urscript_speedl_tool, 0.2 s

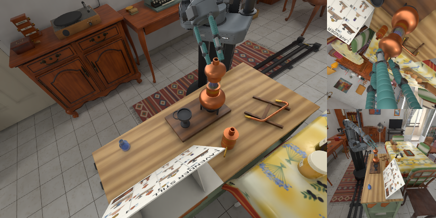R 132 390 504, 21 71 -67, -19 70 68, 45. Base. Camera 722, -13 79 60, 99 16 0

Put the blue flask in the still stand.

speedl(in_tool([0.063, -0.020, -0.103, 0.00, 0.06, 0.06]), a=5)
rq_move(108)
set_base([0.000, 0.000, 0.00])
